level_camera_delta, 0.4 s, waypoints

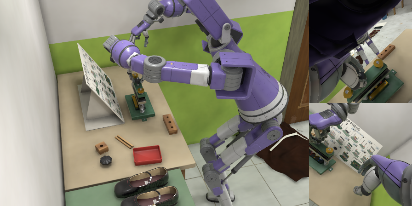R -110 933 1792, 0 100 0, -95 0 -32, 43, tips 15 18 124, 24 76 125, 6 76 126, -10 41 66. L -117 986 1535, 0 100 0, -100 0 -5, 22, tips 17 -28 124, 25 -64 125, 6 -66 125, -10 -43 56. Base. Camera 1155, -2 59 80, 100 3 0

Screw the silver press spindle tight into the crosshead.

R500500500500500500501t500500500i500500500m500500500r500500500 L501500502500500500511t498506500i499493500m500495500r500502505 B500500500
